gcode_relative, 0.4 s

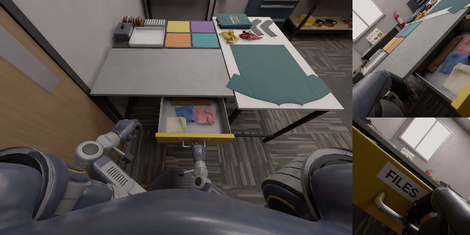R 325 -113 659, 57 -1 -82, 82 0 57, 0, tips 16 40 123, 24 53 124, 8 50 124, -10 42 56, -22 42 51. L 325 190 893, 24 -8 -97, -91 34 -26, 27, tips 15 -26 124, 23 -68 126, 6 -68 126, -10 -40 66, -22 -39 60. Base. Head 0 60. Camera 98 -1 1431, 50 0 -87, 0 -100 0

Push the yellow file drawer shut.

T1 G91 G1 X30.6 Y-1.3 Z-0.1 A0.0 B0.0 C0.0 S0.5
T2 G91 G1 X0.0 Y0.0 Z0.0 A0.0 B0.0 C0.0 S27.1
